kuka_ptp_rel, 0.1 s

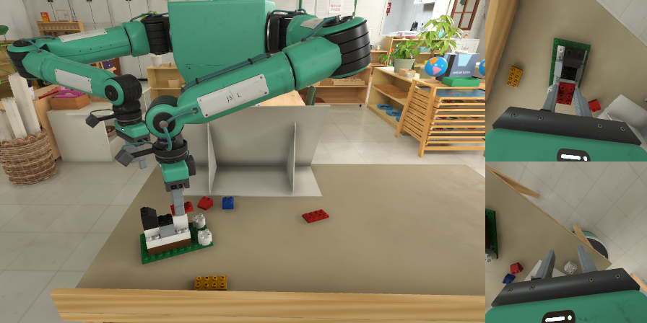R joints 81 43 -98 122 -104 81 110, 452 -150 847, -1 0 -100, -49 -87 0, 46. L joints 90 21 -107 87 90 -72 12, 616 58 840, 1 0 -100, -82 -58 0, 31. Torso joints 610. Base. Camera 1081 336 1211, -86 -23 -45, -25 97 -1

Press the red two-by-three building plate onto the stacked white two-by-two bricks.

L: PTP_REL {A1 -0.30, A2 -0.10, A3 -0.08, A4 -0.22, A5 -0.20, A6 0.19, A7 -0.05}
L: GRIP(16.7)
